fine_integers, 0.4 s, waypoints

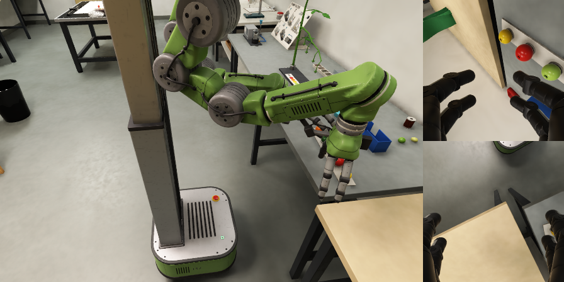R 372 -385 979, 0 0 -100, 44 90 0, 126, tips 18 -74 147, 18 74 147, -18 74 147, -18 -74 147. L 512 -127 919, 58 -71 -39, 20 60 -78, 47, tips 18 32 146, 18 -31 146, -18 -31 146, -18 31 146. Base. Camera 15 -786 1456, 9 77 -63, 99 -12 -1
37240,-38469,97891,7055,30594,18,12610,1843,-7383,14667,1842,7365,14673,-1842,7365,14673,-1842,-7365,14673,51206,-12653,91893,-1331,21893,-11728,4674,1842,3159,14641,1842,-3116,14632,-1842,-3111,14631,-1842,3104,14632,0,0,0

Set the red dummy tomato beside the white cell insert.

37316,-38500,97878,7053,30599,24,12610,1842,-7381,14668,1842,7362,14675,-1843,7362,14675,-1842,-7362,14674,52318,-14740,90247,1894,22316,-4171,4693,1842,3097,14581,1842,-3141,14606,-1842,-3141,14606,-1842,3134,14607,20,19,-1
